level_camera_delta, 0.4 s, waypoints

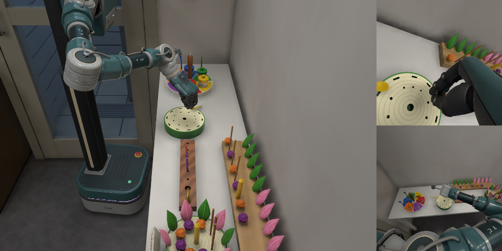R 13 716 983, 0 100 0, 91 0 -42, 0, tips 15 40 123, 24 49 125, 7 50 124, -10 41 60, -21 40 54. Base. Camera 841, 1 64 77, 100 -2 0

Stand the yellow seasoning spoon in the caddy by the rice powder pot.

R500506496500500500500t500502500i500502500m500499500r500500499l500500500 B500500500
